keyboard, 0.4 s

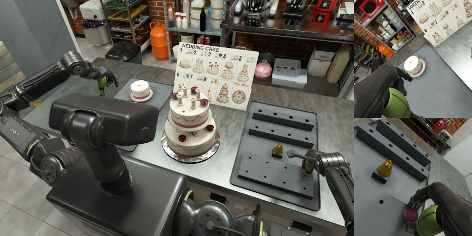R 445 777 465, 1 100 1, 45 -1 89, 23, tips 15 27 124, 23 65 125, 6 67 125, -10 42 56, -22 42 51. L -332 580 773, 0 100 -1, -38 -1 -92, 57, tips 15 2 124, 15 -96 126, 6 -44 74, -10 -40 66, -22 -39 59. Base. Camera 826, -5 70 71, 100 7 0

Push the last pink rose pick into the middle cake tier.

R> a8 r47 w2 x15
